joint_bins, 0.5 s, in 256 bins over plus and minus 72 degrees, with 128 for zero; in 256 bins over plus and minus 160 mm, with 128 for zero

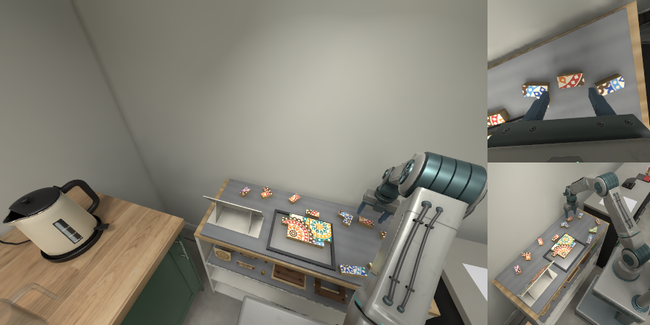R joints 22 47 -1 85 1 49 -5, 604 -227 889, 0 0 -100, -32 -95 0, 71. Torso joints 532. Base. Camera 6 173 1555, 75 22 -62, 28 -96 0

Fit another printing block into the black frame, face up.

129 131 129 126 127 127 123 165 128 128 128 128
